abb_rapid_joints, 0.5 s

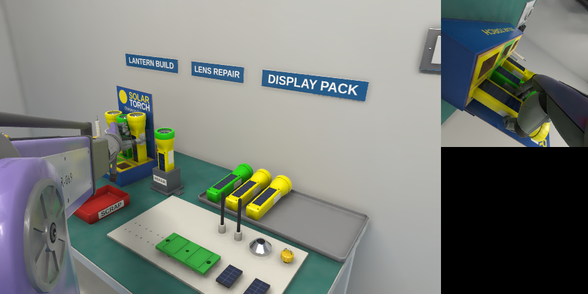R joints -54 71 202 -133 -20 51, 626 641 132, 99 4 -11, -4 100 1, 35, tips 15 22 122, 24 72 123, 6 72 123, -8 28 64, -17 31 57. Torso joints 689. Base. Camera 83 -202 490, 70 61 -37, 67 -75 2
MoveAbsJ [-53.6,71.2,201.7,-133.4,-19.6,50.6], vmax, fine, tool0;
g_MoveTo 34.8;
Set_thumb [15.2,22.2,121.8];
Set_index [24.0,71.9,123.0];
Set_middle [6.2,72.1,122.8];
Set_ring [-7.6,28.0,64.5];
Set_little [-16.8,30.9,57.0];
Set_torso [689.5];
Set_base [0.0,0.0,0.0];

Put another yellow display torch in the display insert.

MoveAbsJ [-53.6,69.6,208.1,-136.4,-20.6,53.8], vmax, fine, tool0;
g_MoveTo 20.3;
Set_thumb [17.1,37.5,117.4];
Set_index [22.3,63.1,120.9];
Set_middle [6.1,64.5,120.3];
Set_ring [-8.6,29.1,62.5];
Set_little [-16.0,30.9,56.8];
